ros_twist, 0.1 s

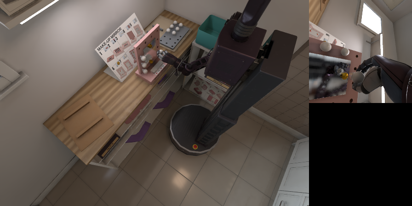R 426 -47 1037, 85 -51 -7, 46 69 55, 27, tips 12 19 105, 20 58 106, 6 59 105, -9 36 47, -18 35 42. Base. Camera 74 592 1817, 24 -36 -90, -87 -50 -4

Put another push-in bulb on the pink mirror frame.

twist: {linear: {x: 0.009, y: 0.088, z: 0.040}, angular: {x: -0.63, y: -0.35, z: 0.02}}
gripper: {position: 0.012}
thumb: {thumb_x: 0.000, thumb_y: 0.000, thumb_z: 0.000}
index: {index_x: 0.000, index_y: 0.000, index_z: 0.000}
middle: {middle_x: 0.000, middle_y: 0.000, middle_z: 0.000}
ring: {ring_x: 0.000, ring_y: 0.000, ring_z: 0.000}
little: {little_x: 0.000, little_y: 0.000, little_z: 0.000}
cmd_vel: {linear: {x: 0.000, y: 0.000}, angular: {z: 0.00}}
